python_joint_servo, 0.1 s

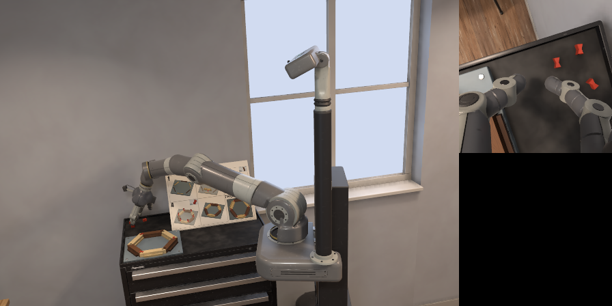R joints 23 71 -31 43 32 63 22, 803 -426 69, 41 -4 -91, -4 -100 2, 25, tips 0 -25 176, 30 125 157, 0 23 178, -30 124 157. Torso joints 893. Base. Camera 15 1476 1007, 15 -94 -30, -99 -13 -7
arm.servo_j([0.395, 1.238, -0.534, 0.751, 0.560, 1.101, 0.392])
arm.gripper.move(0.025)
arm.move_thumb(0.000, -0.025, 0.176)
arm.move_index(0.030, 0.125, 0.157)
arm.move_middle(0.000, 0.023, 0.178)
arm.move_ring(-0.030, 0.124, 0.157)
torso.move(0.893)
base.move(0.000, 0.000, 0.000)

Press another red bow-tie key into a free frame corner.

arm.servo_j([0.379, 1.232, -0.545, 0.791, 0.635, 0.970, 0.518])
arm.move_index(0.030, 0.124, 0.157)
arm.move_ring(-0.030, 0.124, 0.158)
